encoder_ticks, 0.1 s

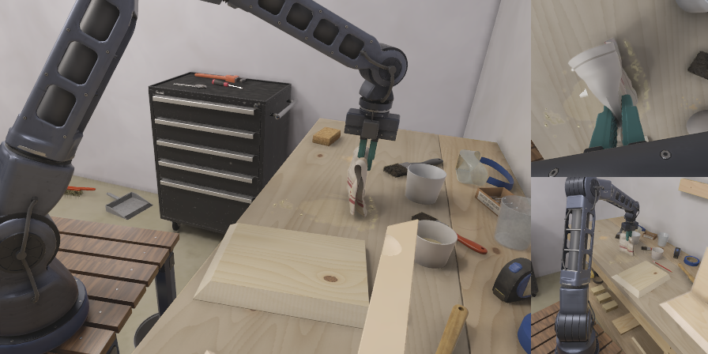R joints -50 27 -30 92 15 65 116, 783 264 1114, -1 -1 -100, 99 -17 -1, 8. Camera 680 -585 1471, -13 89 -44, 99 17 4
1476,2359,1703,3097,2215,2790,3368,8

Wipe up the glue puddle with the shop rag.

1526,2422,1714,3004,2237,2820,3342,6
